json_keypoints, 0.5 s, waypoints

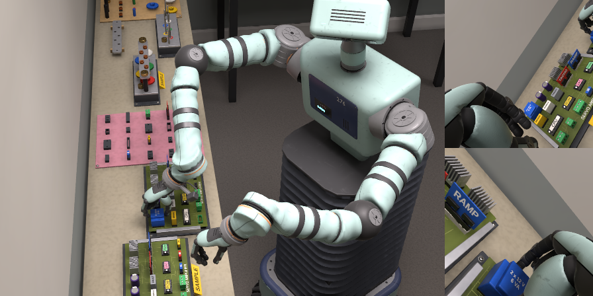R 630 -122 851, -1 -2 -100, 87 -49 0, 24, tips 12 14 104, 12 64 105, 5 38 53. L 681 201 1024, 0 0 -100, -71 70 0, 10, tips 13 -28 105, 18 -51 105, 4 -51 106. Base. Camera 1195 930 2160, -44 -59 -67, -80 60 0
{"right": {"points": [630.8, -119.6, 971.3, 610.3, -110.9, 851.4, 648.9, -132.5, 851.3], "thumb": [12.5, 14.0, 104.5], "index": [12.1, 64.0, 105.2], "middle": [5.1, 37.5, 53.2]}, "left": {"points": [680.8, 200.8, 1143.9, 670.1, 211.6, 1023.9, 691.5, 190.4, 1023.9], "thumb": [12.8, -28.0, 104.7], "index": [17.8, -50.6, 105.2], "middle": [3.6, -51.0, 105.5]}, "base": [0.0, 0.0, 0.000]}

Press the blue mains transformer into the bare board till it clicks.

{"right": {"points": [630.7, -119.3, 985.6, 609.8, -110.4, 865.6, 649.1, -132.4, 865.6], "thumb": [12.5, 12.5, 104.5], "index": [12.2, 64.2, 105.1], "middle": [5.0, 36.5, 61.0]}, "left": {"points": [680.6, 200.6, 1144.0, 670.1, 211.5, 1024.1, 691.4, 190.4, 1024.0], "index": [17.7, -50.9, 105.8], "middle": [3.6, -51.1, 105.6]}}
